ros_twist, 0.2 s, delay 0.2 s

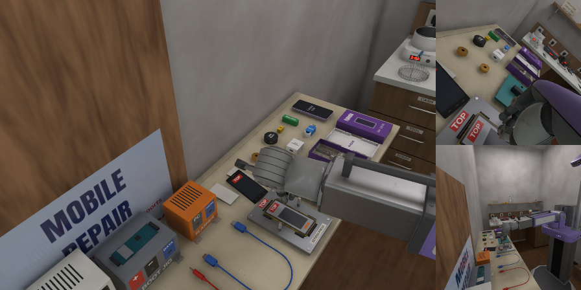R 640 -169 969, 0 -1 -100, -24 -97 1, 2, tips 15 40 122, 24 59 122, 6 55 123, -9 31 78, -19 32 70. Base. Camera 539 393 1618, 35 -68 -65, -91 -42 -5

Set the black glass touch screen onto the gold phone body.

twist: {linear: {x: 0.117, y: -0.048, z: -0.004}, angular: {x: -0.05, y: 0.01, z: -0.07}}
gripper: {position: 0.037}
thumb: {thumb_x: 0.000, thumb_y: -0.033, thumb_z: 0.000}
index: {index_x: 0.000, index_y: 0.038, index_z: 0.002}
middle: {middle_x: 0.000, middle_y: 0.037, middle_z: 0.000}
ring: {ring_x: 0.000, ring_y: 0.000, ring_z: 0.000}
little: {little_x: 0.000, little_y: 0.000, little_z: 0.000}
cmd_vel: {linear: {x: 0.000, y: 0.000}, angular: {z: 0.00}}
